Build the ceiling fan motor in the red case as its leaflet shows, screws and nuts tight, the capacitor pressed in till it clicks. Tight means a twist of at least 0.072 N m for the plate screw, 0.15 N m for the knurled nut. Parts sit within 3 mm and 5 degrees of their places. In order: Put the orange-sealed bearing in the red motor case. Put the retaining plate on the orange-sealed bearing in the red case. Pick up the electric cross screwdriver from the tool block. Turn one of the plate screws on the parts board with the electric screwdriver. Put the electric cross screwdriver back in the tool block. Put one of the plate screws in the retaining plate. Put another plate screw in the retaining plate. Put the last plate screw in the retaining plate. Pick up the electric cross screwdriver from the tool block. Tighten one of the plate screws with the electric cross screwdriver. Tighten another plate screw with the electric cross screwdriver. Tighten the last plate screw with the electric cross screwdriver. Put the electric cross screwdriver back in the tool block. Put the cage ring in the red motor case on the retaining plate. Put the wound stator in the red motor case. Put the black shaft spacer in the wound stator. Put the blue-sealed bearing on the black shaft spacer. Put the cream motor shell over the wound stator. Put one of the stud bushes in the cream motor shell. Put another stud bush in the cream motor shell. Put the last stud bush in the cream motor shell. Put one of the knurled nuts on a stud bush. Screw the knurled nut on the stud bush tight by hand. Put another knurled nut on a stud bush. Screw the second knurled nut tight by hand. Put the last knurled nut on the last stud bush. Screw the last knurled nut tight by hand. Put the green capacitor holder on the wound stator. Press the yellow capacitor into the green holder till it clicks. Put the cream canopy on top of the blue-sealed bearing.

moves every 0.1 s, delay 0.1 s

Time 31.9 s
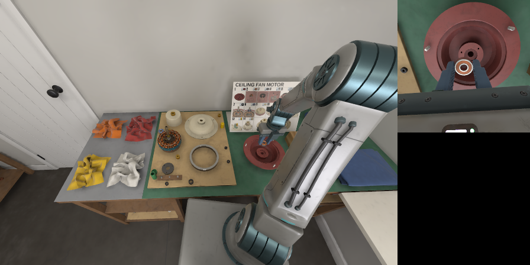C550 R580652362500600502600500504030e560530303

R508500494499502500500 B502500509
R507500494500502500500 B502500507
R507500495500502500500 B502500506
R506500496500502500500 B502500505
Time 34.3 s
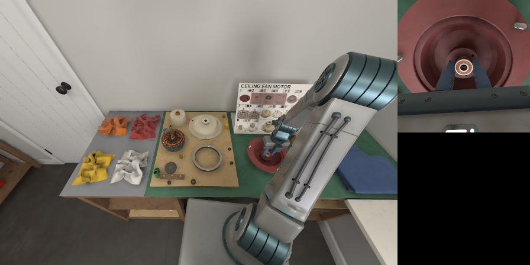C550 R589668356500600502600500497030e568537311

hold
R499501499
hold
R499501499
R499501500
R500502500
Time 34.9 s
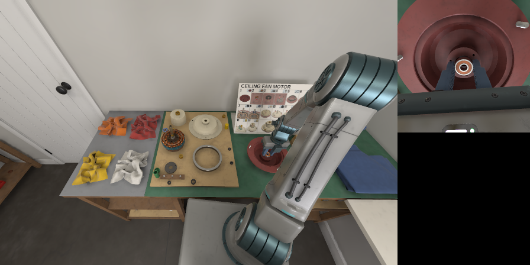C550 R588669356500600502600500497030e568537311

R500502500
R501502499
R500502499
R500502500
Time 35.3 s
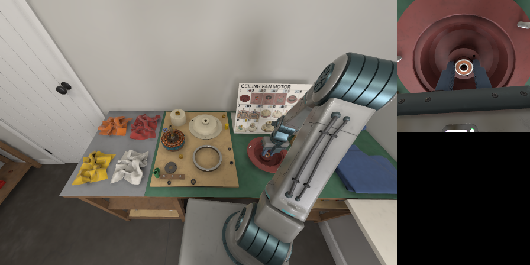C550 R588669356500600502600500497030e569537311

hold
hold
hold
R500499500500500500515
R500499500500500500509
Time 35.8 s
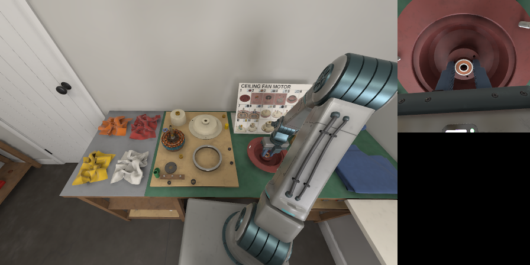C550 R588670356500600502600500497030e569538312

hold
hold
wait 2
R500496500
R500489499
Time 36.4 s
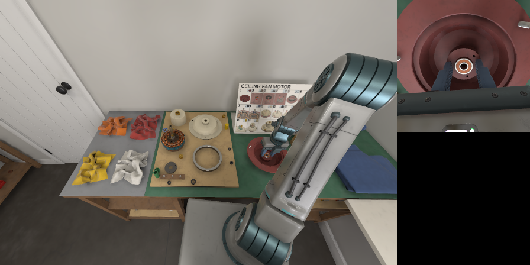C550 R588670356500600502600500497039e569538311

R500478500
R498469500500501500500
R493462500
R485461498500501500503
